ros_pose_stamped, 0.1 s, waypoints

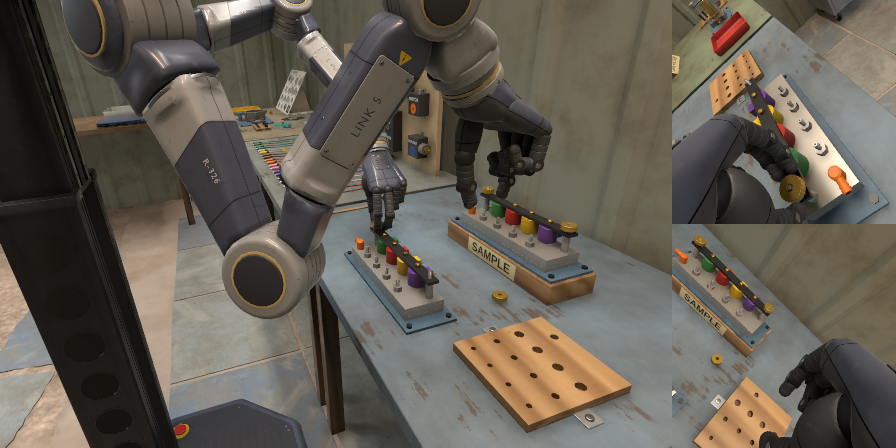R 441 -353 252, 0 0 -100, 99 17 0, 23, tips 15 21 124, 15 73 125, 7 44 74, -10 40 66, -21 39 59. L 442 -28 85, -1 0 -100, 7 100 0, 27, tips 14 -26 124, 24 -67 125, 6 -68 125, -10 -42 58, -22 -41 52. Base. Camera 130 -728 425, 28 87 -41, 94 -32 -5
right_pose: {position: {x: 0.4414, y: -0.3527, z: 0.2519}, orientation: {x: -0.644, y: -0.765, z: 0.000, w: 0.001}}
right_gripper: {position: 0.0225}
right_thumb: {thumb_x: 0.0154, thumb_y: 0.0210, thumb_z: 0.1241}
right_index: {index_x: 0.0152, index_y: 0.0734, index_z: 0.1253}
right_middle: {middle_x: 0.0066, middle_y: 0.0436, middle_z: 0.0737}
right_ring: {ring_x: -0.0101, ring_y: 0.0399, ring_z: 0.0659}
right_little: {little_x: -0.0213, little_y: 0.0387, little_z: 0.0593}
left_pose: {position: {x: 0.4422, y: -0.0275, z: 0.0853}, orientation: {x: -0.037, y: -0.999, z: -0.002, w: 0.003}}
left_gripper: {position: 0.0269}
left_thumb: {thumb_x: 0.0144, thumb_y: -0.0260, thumb_z: 0.1239}
left_index: {index_x: 0.0242, index_y: -0.0674, index_z: 0.1252}
left_middle: {middle_x: 0.0060, middle_y: -0.0684, middle_z: 0.1254}
left_ring: {ring_x: -0.0096, ring_y: -0.0418, ring_z: 0.0575}
left_little: {little_x: -0.0221, little_y: -0.0406, little_z: 0.0524}
base: {forward: 0.0000, left: 0.0000, turn_left: 0.000}

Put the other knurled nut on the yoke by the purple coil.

right_pose: {position: {x: 0.4415, y: -0.3537, z: 0.2516}, orientation: {x: -0.642, y: -0.767, z: -0.001, w: 0.000}}
right_gripper: {position: 0.0218}
right_thumb: {thumb_x: 0.0152, thumb_y: 0.0211, thumb_z: 0.1241}
right_index: {index_x: 0.0152, index_y: 0.0724, index_z: 0.1253}
right_middle: {middle_x: 0.0066, middle_y: 0.0435, middle_z: 0.0730}
right_ring: {ring_x: -0.0101, ring_y: 0.0398, ring_z: 0.0658}
right_little: {little_x: -0.0207, little_y: 0.0388, little_z: 0.0584}
left_pose: {position: {x: 0.4414, y: -0.0276, z: 0.0853}, orientation: {x: 0.159, y: -0.987, z: -0.002, w: 0.001}}
left_gripper: {position: 0.0286}
left_thumb: {thumb_x: 0.0146, thumb_y: -0.0254, thumb_z: 0.1240}
left_index: {index_x: 0.0242, index_y: -0.0679, index_z: 0.1252}
left_middle: {middle_x: 0.0060, middle_y: -0.0679, middle_z: 0.1253}
left_ring: {ring_x: -0.0097, ring_y: -0.0415, ring_z: 0.0644}
left_little: {little_x: -0.0211, little_y: -0.0396, little_z: 0.0574}
base: {forward: -0.0004, left: -0.0003, turn_left: 0.000}
